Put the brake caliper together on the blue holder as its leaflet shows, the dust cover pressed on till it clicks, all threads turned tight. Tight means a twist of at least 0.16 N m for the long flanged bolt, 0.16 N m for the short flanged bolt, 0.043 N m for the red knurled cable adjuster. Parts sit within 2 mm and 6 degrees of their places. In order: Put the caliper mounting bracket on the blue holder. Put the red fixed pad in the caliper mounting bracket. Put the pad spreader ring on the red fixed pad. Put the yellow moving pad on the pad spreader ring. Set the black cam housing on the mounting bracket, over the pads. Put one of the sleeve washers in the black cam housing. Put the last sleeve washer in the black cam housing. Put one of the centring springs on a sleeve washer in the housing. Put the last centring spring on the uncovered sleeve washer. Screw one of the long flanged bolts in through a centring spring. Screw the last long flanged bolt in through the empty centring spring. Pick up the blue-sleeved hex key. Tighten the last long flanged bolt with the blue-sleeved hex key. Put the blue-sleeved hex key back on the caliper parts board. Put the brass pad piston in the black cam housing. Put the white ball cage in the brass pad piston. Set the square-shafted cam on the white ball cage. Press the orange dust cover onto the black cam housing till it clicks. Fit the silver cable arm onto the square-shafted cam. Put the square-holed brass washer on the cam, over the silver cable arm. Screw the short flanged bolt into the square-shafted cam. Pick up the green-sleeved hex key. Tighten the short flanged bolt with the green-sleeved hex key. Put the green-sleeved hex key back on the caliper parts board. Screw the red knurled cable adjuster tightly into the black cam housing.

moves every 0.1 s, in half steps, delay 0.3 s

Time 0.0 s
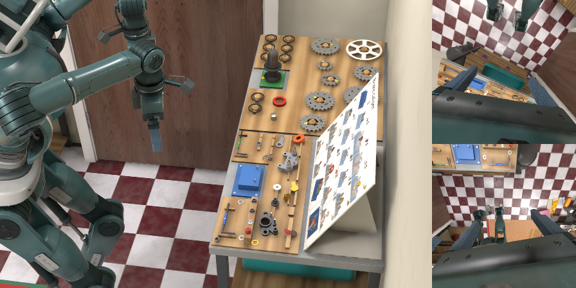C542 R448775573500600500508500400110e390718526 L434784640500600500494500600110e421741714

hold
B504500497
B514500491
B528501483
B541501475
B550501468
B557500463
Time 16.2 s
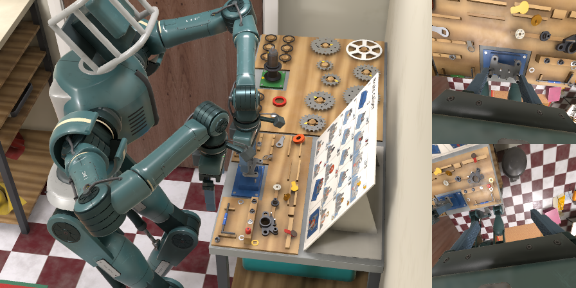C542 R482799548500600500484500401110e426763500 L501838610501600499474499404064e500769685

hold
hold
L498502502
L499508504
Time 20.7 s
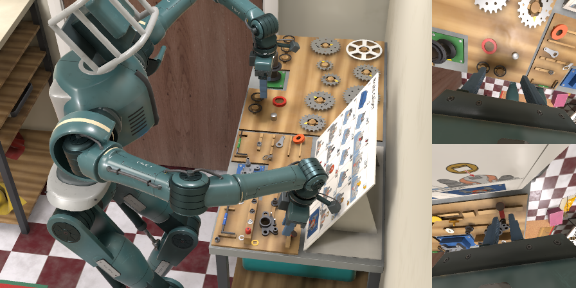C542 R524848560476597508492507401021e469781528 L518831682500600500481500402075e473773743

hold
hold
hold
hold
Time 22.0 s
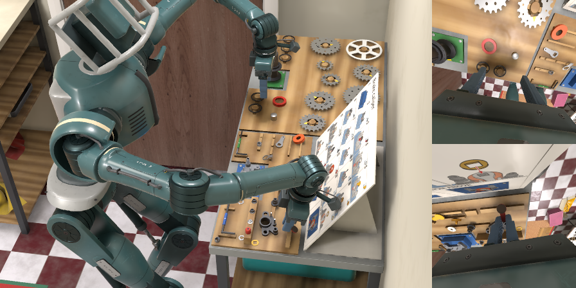C542 R524844561477597508493506400009e469780528 L518831682500600500481500402075e473773743

R452490596493506473500e490462500
R448496599493506473500
R449496600495506472500
R448496599495506472500
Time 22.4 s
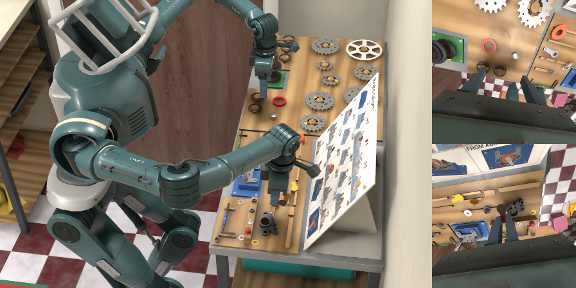C542 R516836576493600503490503401009e465771524 L518831682500600500481500402075e473773743

R448496599495506472500
R448502599495506472500e527464574
R453510590495506474500e529470584
R471530556497504484500e525496561
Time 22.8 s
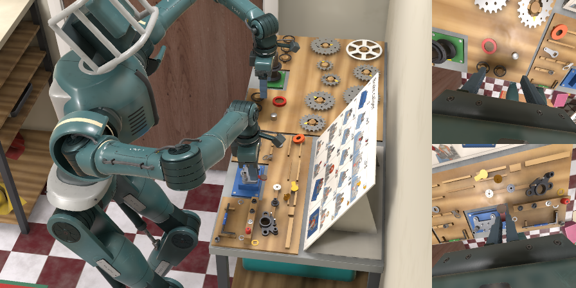C542 R504835598514599498486500401009e467763530 L518831682500600500481500402075e473773743

R489544520e517516529
R498532502
R500510500
hold
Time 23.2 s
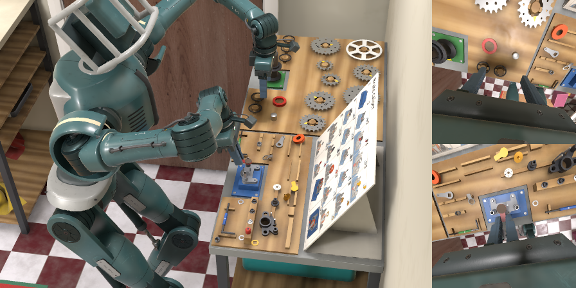C542 R496840613529595494483499401009e473758546 L518831683500600500481500402075e473773743

hold
R497506494500502500500
R493512493
R495512495
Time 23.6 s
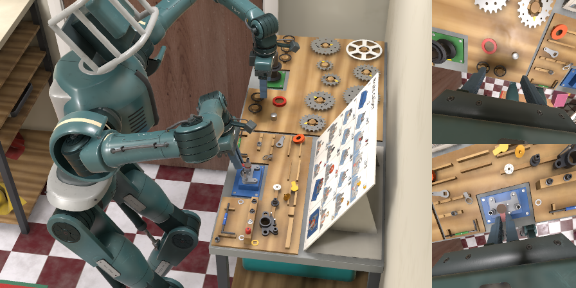C542 R496843613529596495483500401009e474760547 L518831682500600500481500402075e473773743

R500508498
R500506500
R500506500
R500506500
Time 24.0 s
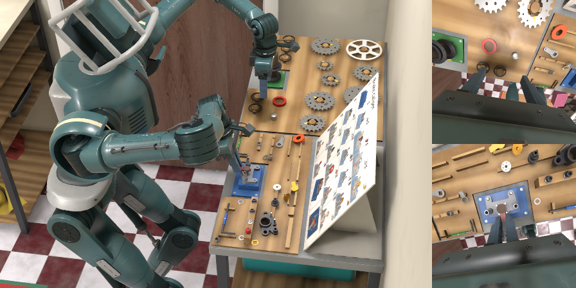C542 R495845612529596495482500402009e474761547 L518831682500600500481500402075e473773743

R500506500
hold
hold
hold
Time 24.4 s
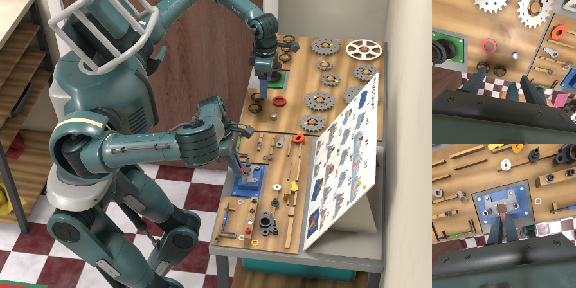C542 R495846612529596495482500402009e474762547 L518831682500600500481500402075e473773743

R500506500 L500504486500522500460
R500512500500500500511 L499506472500548500460
R500510500 L497508462502566500460
L496510456502578500467
R500494500 L496510452500582500500e529492468
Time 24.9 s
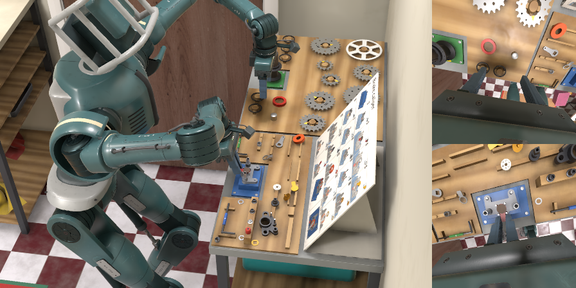C542 R495847612529596495482500402009e475763547 L518832681500600500474500403070e474773742

R500484500 L496512452500582500500
R500464498 L496510454502582500500
R502448489500500502500 L498510454502582502500
R508452456501498506500 L498510454502582502500
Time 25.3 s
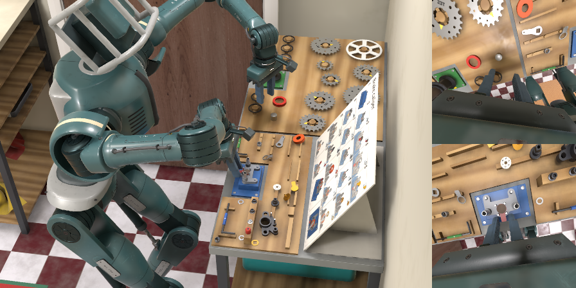C542 R495848612529596495482500402020e475763547 L517834672501600501427501432034e480772737

R514466418500496510500 L496512452500582502500
R514478398500494514500 L498510452500582502500e526496461
R516486394500494514500 L498510454502582502500e525496459
R516490394500496514500 L496510454502582502500
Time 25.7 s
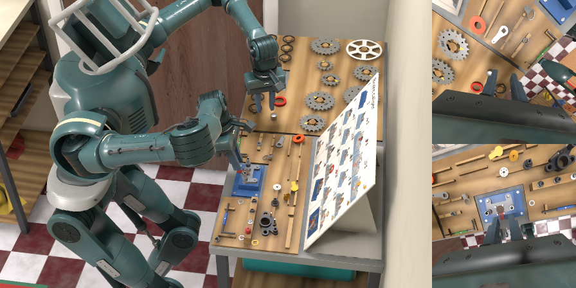C542 R496838608527596495483500402020e471759541 L516836662501600502401501489028e486773729

R516492394500496514500e443514433 L496512454500582502500
R516492394500494514500e445514441 L498512454500582502500
R516492394500494514500e448516448 L496510454502582502500
R516492394500494514500e454518457 L496510454503582504500
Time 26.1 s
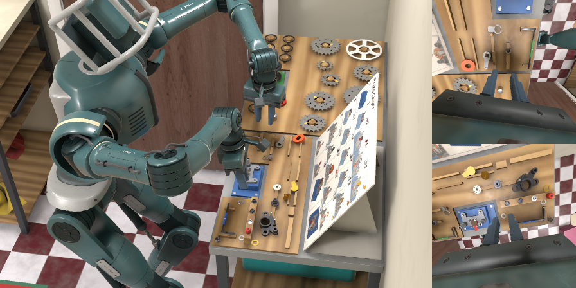C542 R499835585517598497487499401020e459761521 L515838651501600503413499549028e492773720

R514492398502494514500e462516468 L496512454503582504500
R512494419502496510500 L498512454502582502500
R508494444499498506500 L498514454500578502500
R505496471499498504500 L498528466501558504500
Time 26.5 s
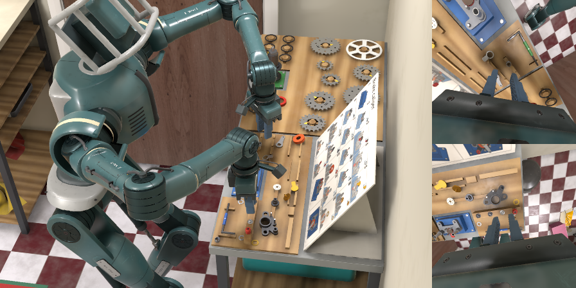C542 R503832562507600499491499400020e447765510 L515841641501600504459497591028e497775711

L497538480500536502500
L499526492500516500500
L500508498500504500500
hold
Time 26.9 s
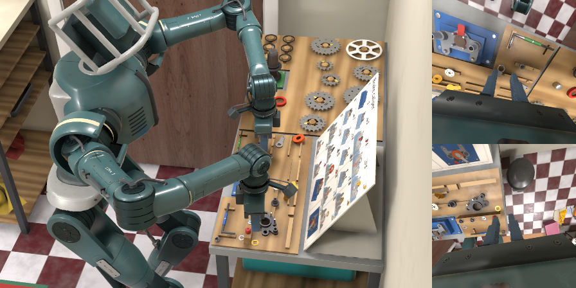C542 R505831549501600500494500400020e443767506 L514845631501600505513495599028e500778702

hold
R500500500 L500506502502500498500
L500512502504502497500
L500516500
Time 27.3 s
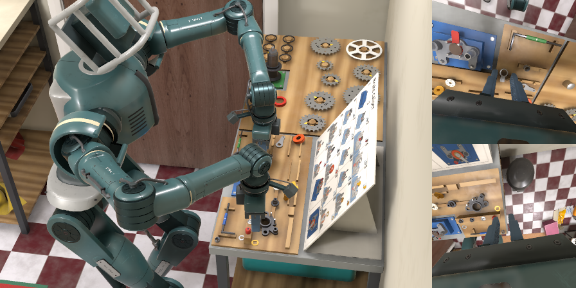C542 R505831549501600500494500400020e443767506 L514848630501600505520495598028e500780701

L500516502
L500518502
L500516502
L500512500
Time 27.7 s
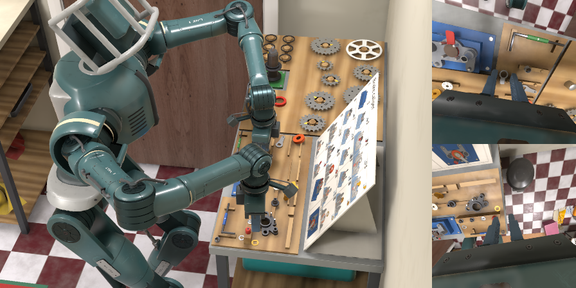C542 R505831549501600500494500400020e443767506 L514851631502600506521493597028e501780700

L502506500500500498482
hold
L500500500
hold
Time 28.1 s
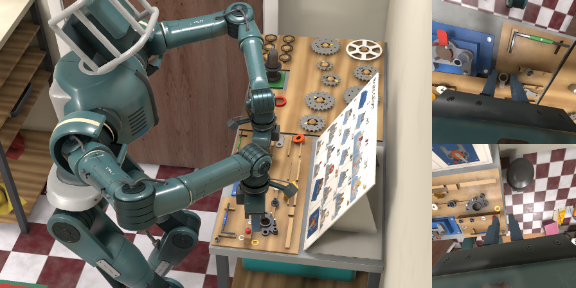C542 R505831549501600500494500400020e443767506 L514854631503600507521493597028e501782700

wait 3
L500496500
L500486500500498500500
L502464498498494500500
L501448496496484499500
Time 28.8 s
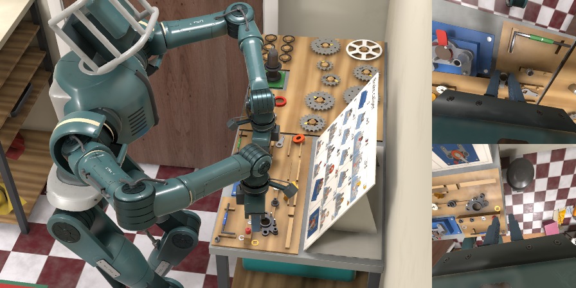C542 R505831549501600500494500400020e443767506 L514854631503600506521493597019e501782700

L505458493489456496500e494476513
L510480486481430495500e495488515
L513496483477418498500
L513502483478416500500
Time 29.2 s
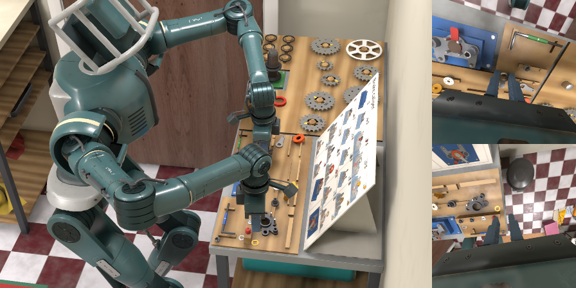C542 R505831549501600500494500400020e443767506 L514847630503600505515495599019e500779701

R500500500 L511504484476416502500
L511502484474418505500
L511502484475418508500
L511502484473418511500e495508517
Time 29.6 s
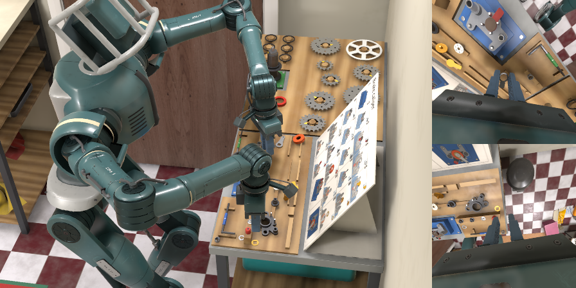C542 R505831549501600500494500400020e443767506 L517845627506600492458510590019e499778705

L511502484472418513500
L511502484473420517500
L511504484471420521500
L511508484471424521500
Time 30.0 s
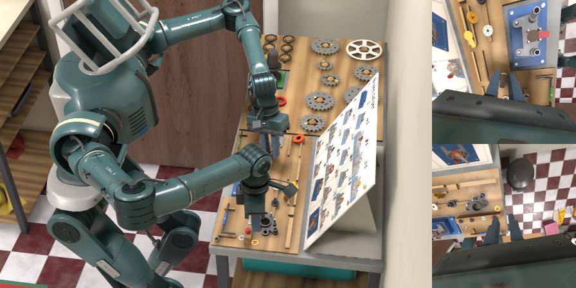C542 R505831549501600500494500400020e443767506 L519845623510597478413519545019e498781709

L508524488479444518500
L505538493486466513500
L502536498493482505500
L500524500
